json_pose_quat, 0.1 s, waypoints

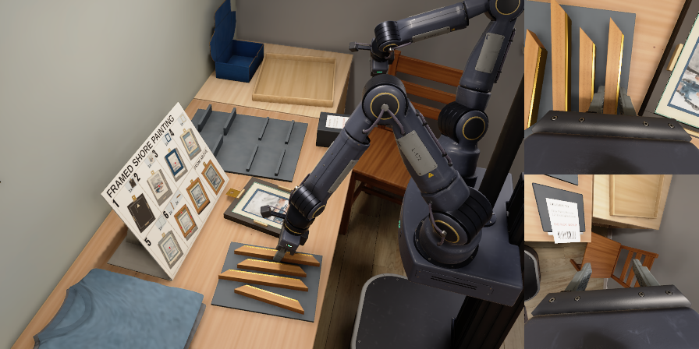R 355 -396 278, 15 -57 -81, 21 -78 59, 76. L 483 253 25, 31 3 -95, 12 -99 1, 24. Base. Camera 256 1134 1080, 23 -73 -65, -95 -31 1
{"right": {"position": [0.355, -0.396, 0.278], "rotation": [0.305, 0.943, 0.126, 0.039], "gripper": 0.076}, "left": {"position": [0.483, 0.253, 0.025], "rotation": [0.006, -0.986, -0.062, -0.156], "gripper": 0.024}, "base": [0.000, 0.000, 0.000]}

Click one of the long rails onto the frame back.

{"right": {"position": [0.356, -0.397, 0.277]}, "left": {"position": [0.484, 0.253, 0.038], "rotation": [0.004, -0.986, -0.060, -0.158], "gripper": 0.000}}
